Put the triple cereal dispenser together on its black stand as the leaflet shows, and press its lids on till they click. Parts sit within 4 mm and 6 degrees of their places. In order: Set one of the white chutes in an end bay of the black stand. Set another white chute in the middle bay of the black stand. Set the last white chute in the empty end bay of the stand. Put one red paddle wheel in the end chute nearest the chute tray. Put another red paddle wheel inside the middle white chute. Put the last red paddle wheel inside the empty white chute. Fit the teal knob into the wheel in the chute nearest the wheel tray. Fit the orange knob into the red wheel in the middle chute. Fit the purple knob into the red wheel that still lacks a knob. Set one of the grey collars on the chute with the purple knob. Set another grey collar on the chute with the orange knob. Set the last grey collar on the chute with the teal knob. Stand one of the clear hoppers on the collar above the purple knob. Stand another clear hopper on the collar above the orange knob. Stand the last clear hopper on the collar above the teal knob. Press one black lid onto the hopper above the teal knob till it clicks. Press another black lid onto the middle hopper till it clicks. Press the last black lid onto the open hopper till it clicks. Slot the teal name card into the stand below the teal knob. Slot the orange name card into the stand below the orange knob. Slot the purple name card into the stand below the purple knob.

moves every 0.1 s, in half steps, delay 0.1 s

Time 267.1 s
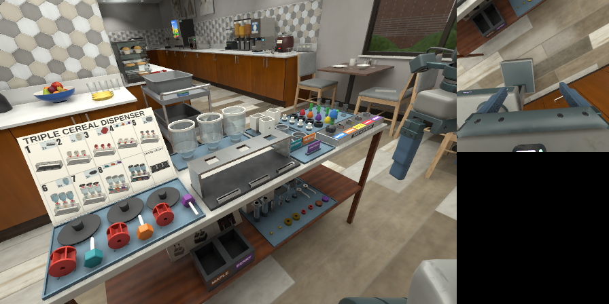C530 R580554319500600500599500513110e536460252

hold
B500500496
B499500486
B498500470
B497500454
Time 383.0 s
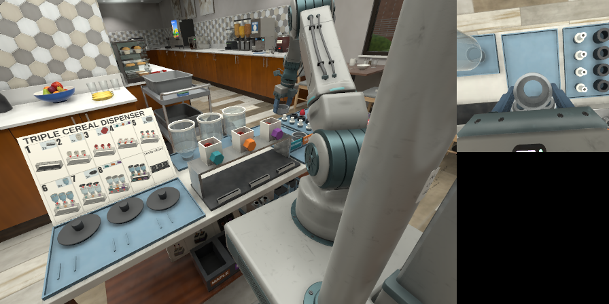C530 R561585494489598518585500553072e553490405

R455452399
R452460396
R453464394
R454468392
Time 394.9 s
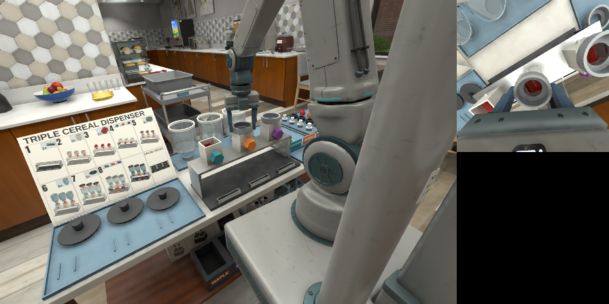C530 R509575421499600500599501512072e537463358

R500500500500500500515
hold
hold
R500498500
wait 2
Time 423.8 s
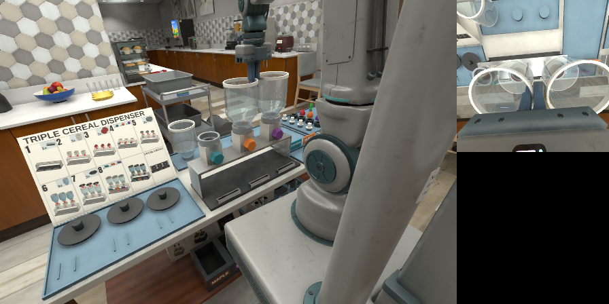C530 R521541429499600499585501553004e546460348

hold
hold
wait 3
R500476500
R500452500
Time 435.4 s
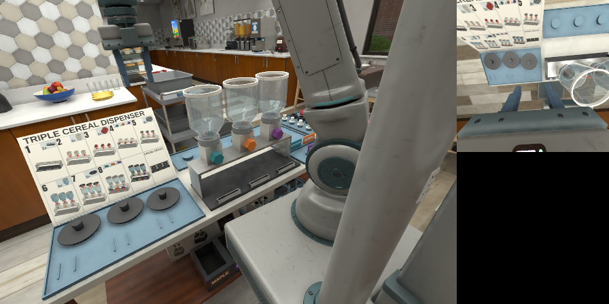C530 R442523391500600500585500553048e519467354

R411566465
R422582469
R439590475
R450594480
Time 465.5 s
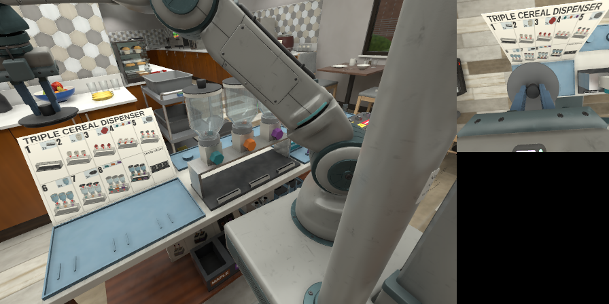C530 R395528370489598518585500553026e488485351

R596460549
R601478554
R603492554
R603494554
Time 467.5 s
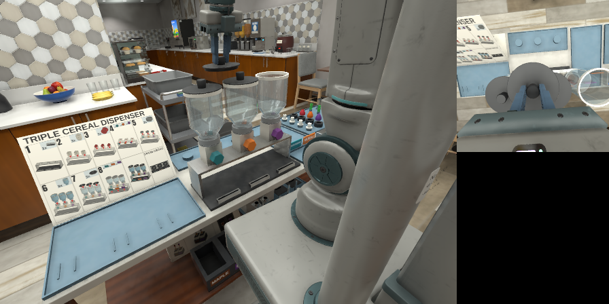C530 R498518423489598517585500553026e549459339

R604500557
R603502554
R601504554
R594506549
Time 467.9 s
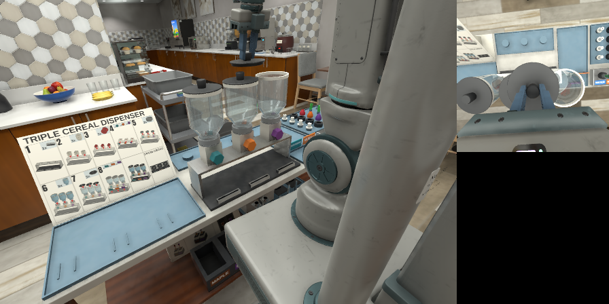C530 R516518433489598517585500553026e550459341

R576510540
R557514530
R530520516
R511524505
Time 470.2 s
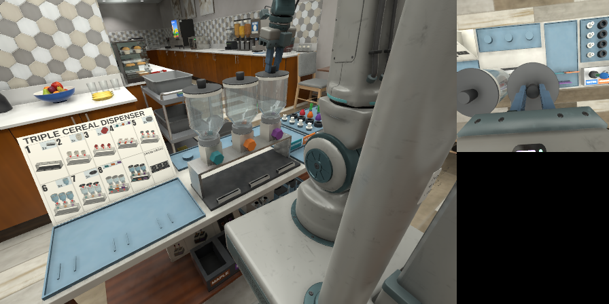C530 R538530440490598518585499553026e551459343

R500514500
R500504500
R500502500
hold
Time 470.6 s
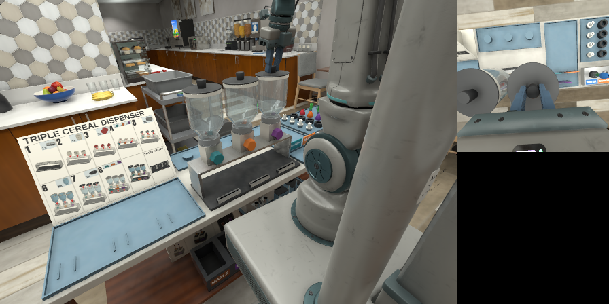C530 R538530440490598518585499553026e551459343

hold
R500502500498500499517
hold
hold
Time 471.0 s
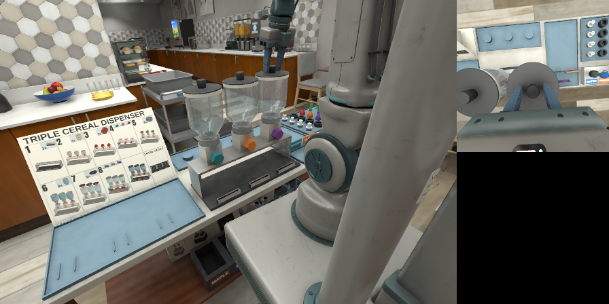C530 R538531440490598517585499553043e551460344

hold
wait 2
R500480500
R500462500
R500456500
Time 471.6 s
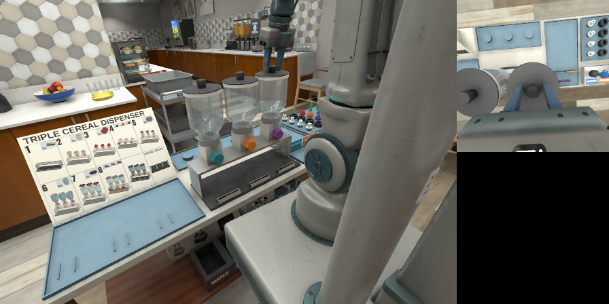C530 R538530440490598517585499553043e551459344

R500466500
R500482500
R500494500
hold
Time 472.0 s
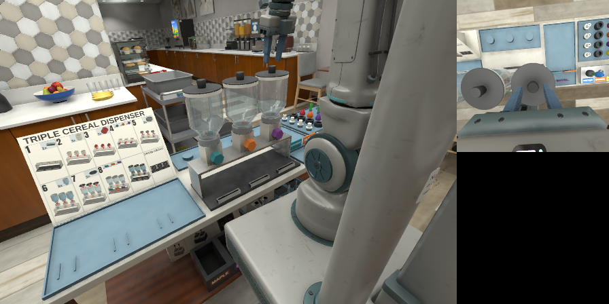C530 R538522440490598517585499553043e551459343

hold
B499500500
B492500500
B479500500
B463500500
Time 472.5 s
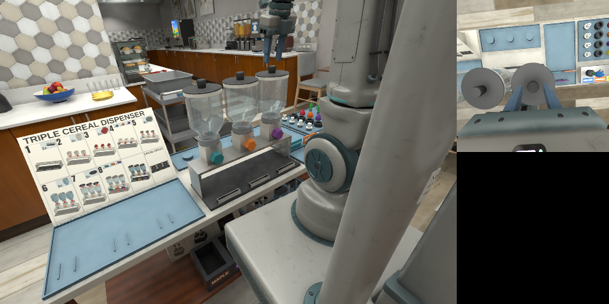C530 R538523439490598517585499553043e551459342

B450500500
B441500501
B437500501
B437500501
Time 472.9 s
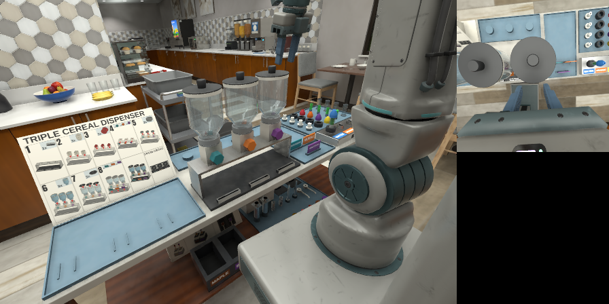C530 R546522423490598517585499553043e560459326

B443500500
B453500500
B467500500
B483500500
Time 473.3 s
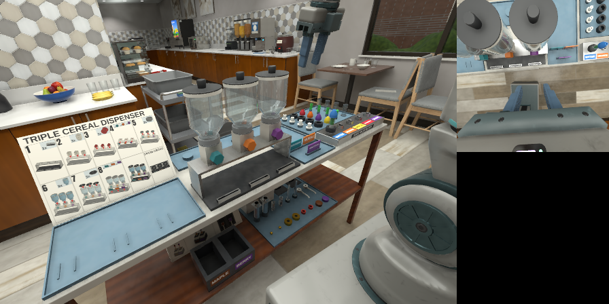C530 R557522402490598517585499553043e570459306

hold
hold
hold
hold
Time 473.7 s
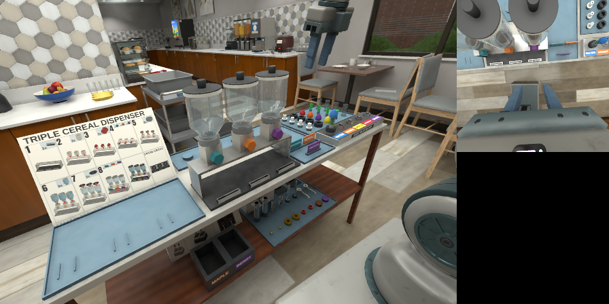C530 R559523399490598517585499553043e572459302

hold
hold
R508504512502500501500
R517510525504500502540
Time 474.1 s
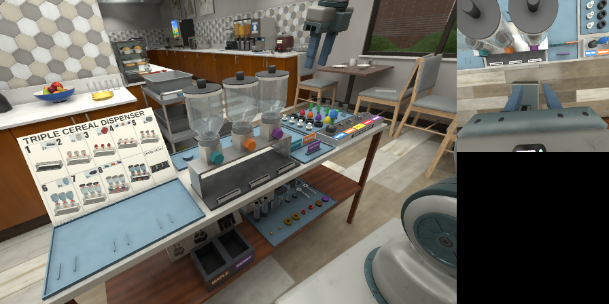C530 R559522399490598517585499553043e572459302

R532534547503500503540
R541556564505500504540
R543570576506500505511
R538572581507500503500
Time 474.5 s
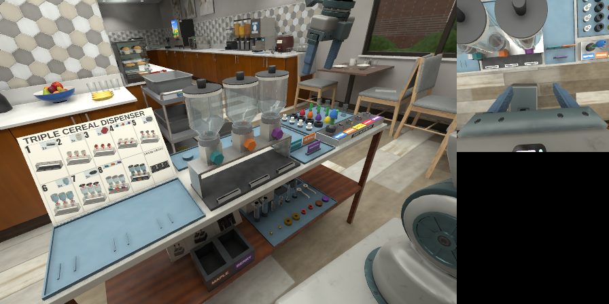C530 R564528407488598519585500553083e571460309

R527568587507502503500
R519566594507502503500
R511560597506500505500
R506558599506500505500
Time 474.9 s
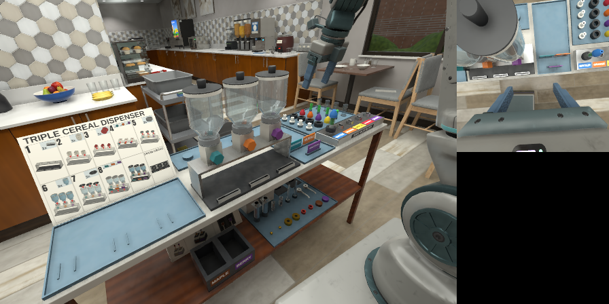C530 R570542424486596523585500553083e568465326

R501562597507500503500
R497570591505500502500
R497582575505500502500
R498590563
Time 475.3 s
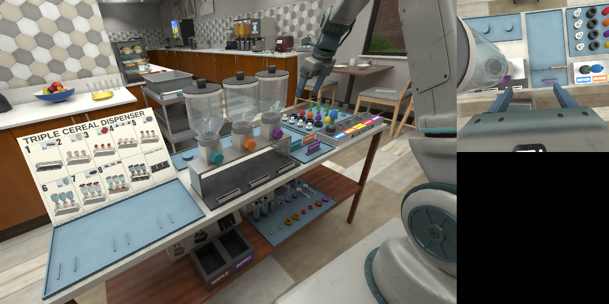C530 R571555443484595526585500553084e567474345

R498594548504500502500
R497592536
R497590525
R499590517502502501500
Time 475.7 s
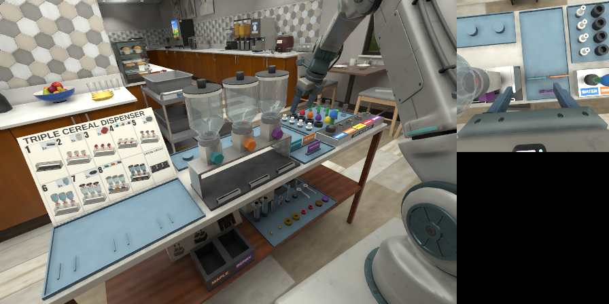C530 R571573454483595528585500553084e568484358

R499592513
R500592511502500501500
R499590506
R501586503e503540532
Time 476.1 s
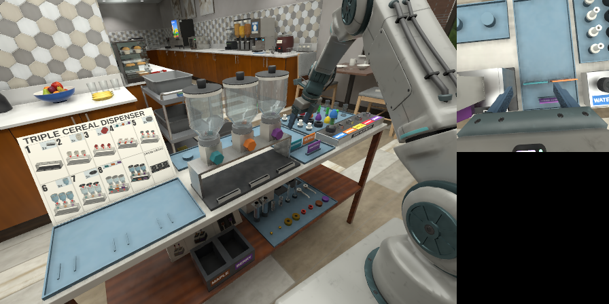C530 R571592457483594528585500553084e569492366

R500568500
R500548500
R500522500
hold
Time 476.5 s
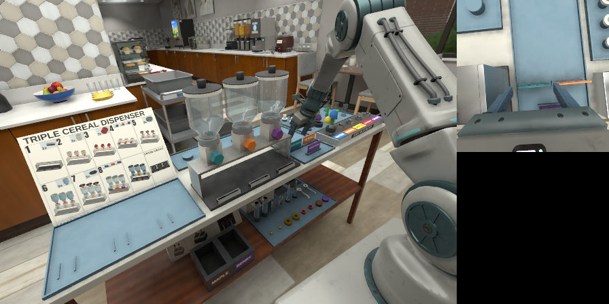C530 R571606457482594529585500553084e570499371

hold
hold
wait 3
R502508505
R502520510502498501500
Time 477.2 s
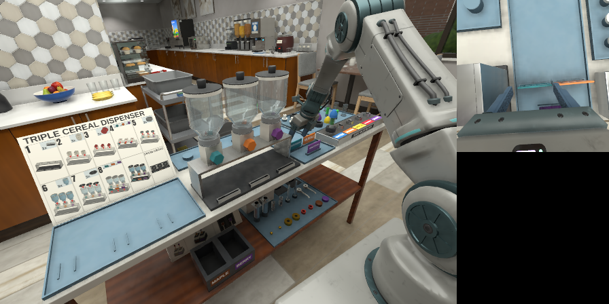C530 R571607457482594529585500553084e570499371

R500534509
R500540504
R499536502
R500528500
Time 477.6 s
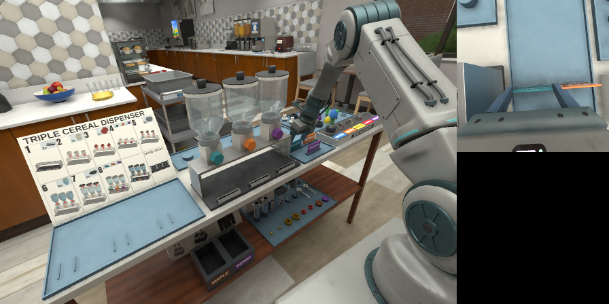C530 R571613459482594529584500554084e571503374

R501514498
hold
hold
R500500500500500500487
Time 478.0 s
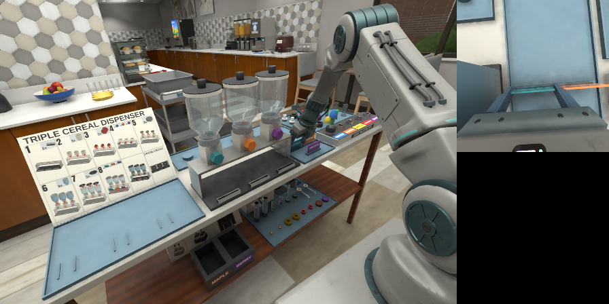C530 R571616459482594529584500554084e572505375

hold
hold
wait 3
R500476500
R500448500
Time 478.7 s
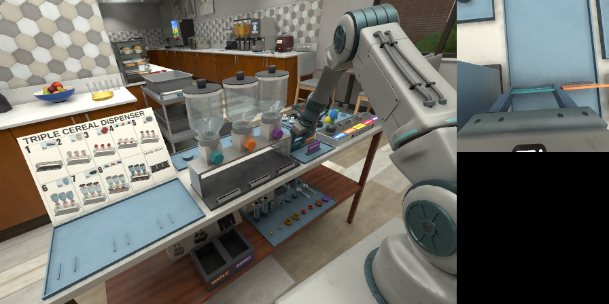C530 R571616459482594529584500554079e572505375

R505422494
R513416480
R529426454
R542444431
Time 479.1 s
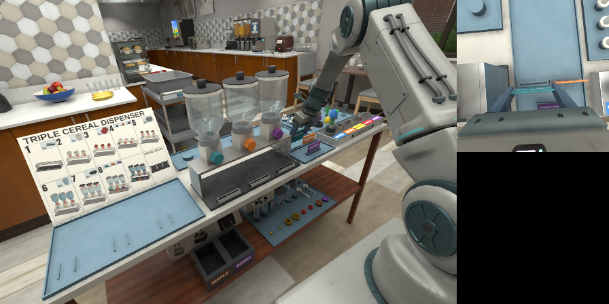C530 R573601456482594530584499554079e571497370

R536468415
R515488413
R473500418e488456453
R432500426
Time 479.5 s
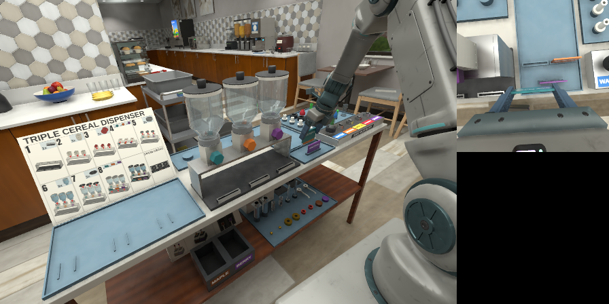C530 R578596439482594530585500553079e576485359

R405498433
R400500435
R399500437
R399500437
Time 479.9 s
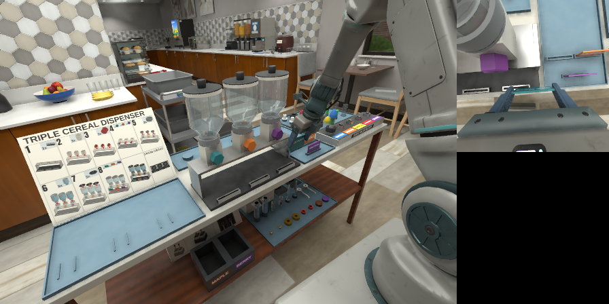C530 R560596426482594530585500553079e569477350

R399500437
R400500435
R400500435
R399498437
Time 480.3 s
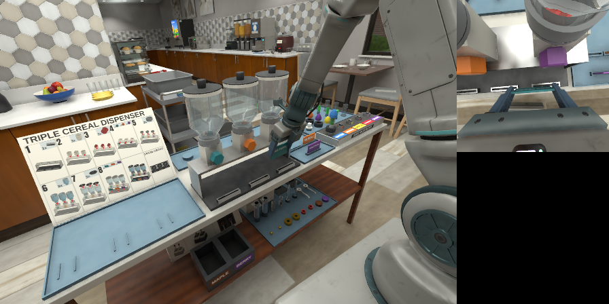C530 R542596415482594530585500553079e559473342

R399498437
R401500438
R400500435
R400500435
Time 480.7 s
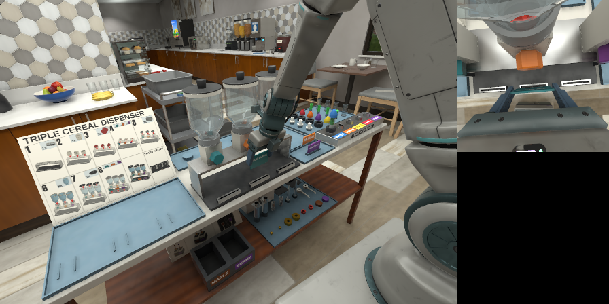C530 R519596401482594529585500553079e548471334

R400502435
R403510437
R416528447
R435544460
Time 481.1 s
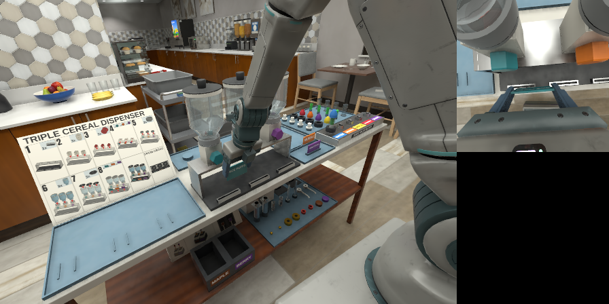C530 R499597388482594529585500553079e536472324

R463548479499502502500
R486540492
R501524498
hold
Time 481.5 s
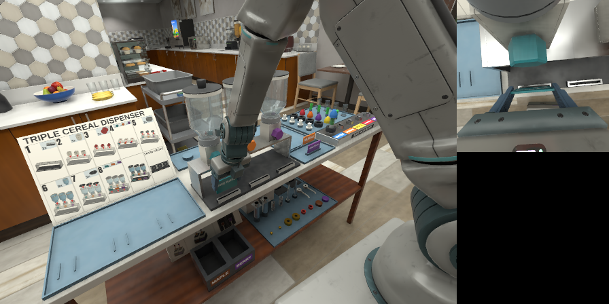C530 R493606384481594529585500553079e527477326

hold
hold
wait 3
R501510503
R501522503501498498500
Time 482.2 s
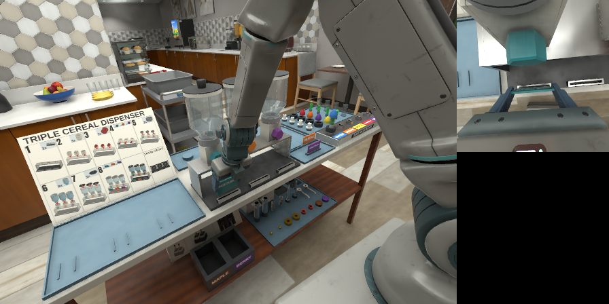C530 R493606384481594529585500553079e528477327

R501532503
R502532501
R502528501502500501500
R502528501
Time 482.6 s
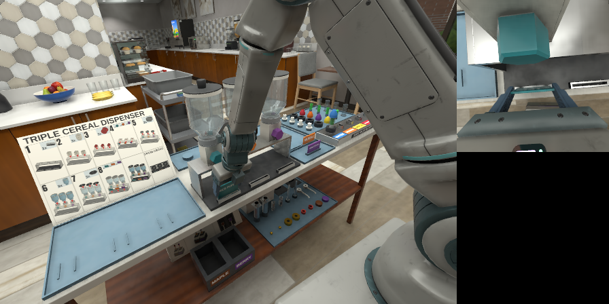C530 R493611384482594530584500554079e527480331

R497518501
R499504502
hold
hold
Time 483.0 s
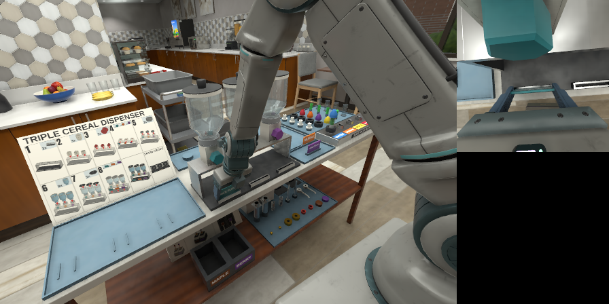C530 R493614384481594530584499554079e526482334

R499500502
R499498502500500500513
hold
hold
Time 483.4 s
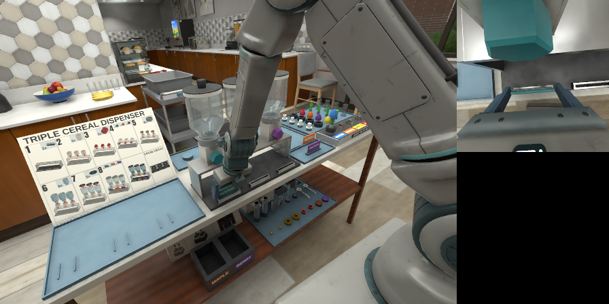C530 R493614385481594530584500554092e526482334

hold
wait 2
R500474500
R502448501
R512422503
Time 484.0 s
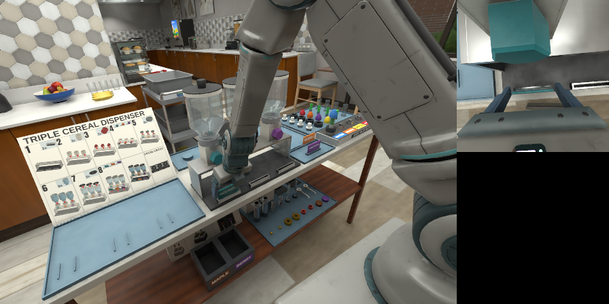C530 R493611385481594530584500554092e526481333

R528416510e530458439
R550422520
R569436527
R592454535
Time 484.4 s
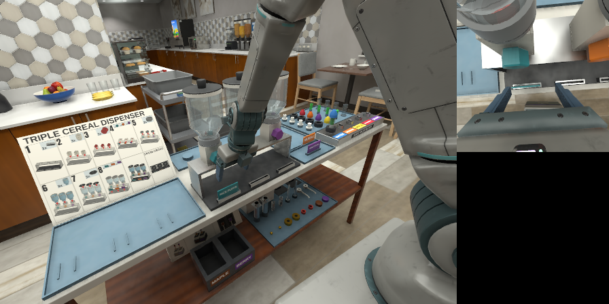C530 R500596387481594530584500554092e533472322

R605466540
R611480541
R613490542
R613496546
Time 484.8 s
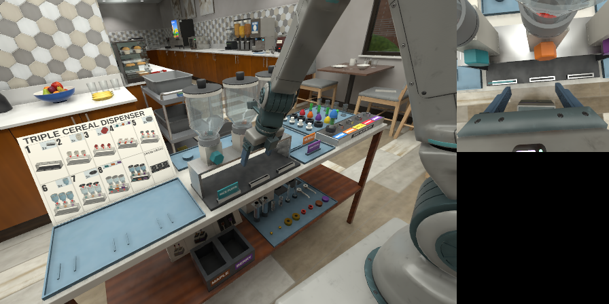C530 R521589395481594530584500554092e547467323

R611498552
R605500558
R600502565e531514544
R597502572
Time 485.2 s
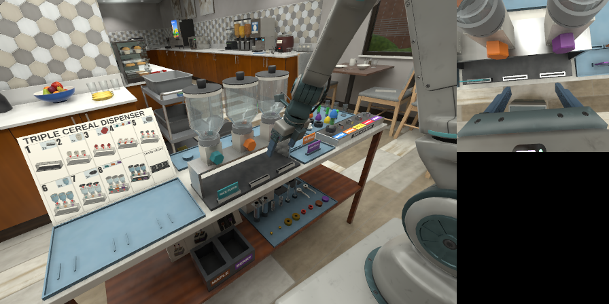C530 R543589405481594530584500554092e558467330

R590500578
R585500584
R580500591
R573502596
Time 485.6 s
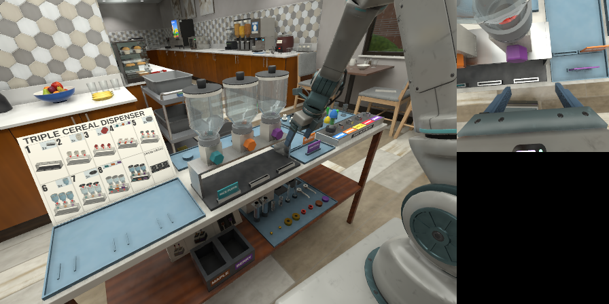C530 R561589421481594530584500554092e564472341

R567502600
R562502602
R559502603500500500500
R558506605
